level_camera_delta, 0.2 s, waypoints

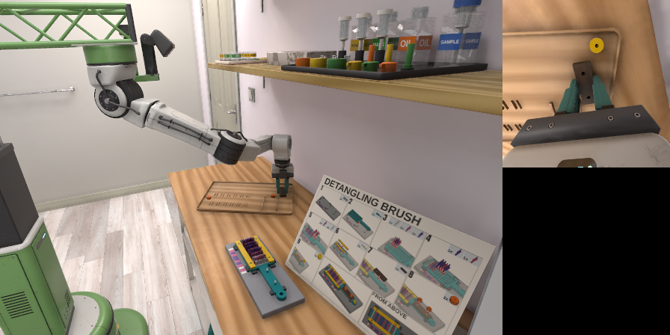R 119 601 1161, 0 100 0, 100 0 0, 27. Base. Camera 620, -1 38 92, 100 4 0

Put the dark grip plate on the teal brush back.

R500493500500500500473 B500500500
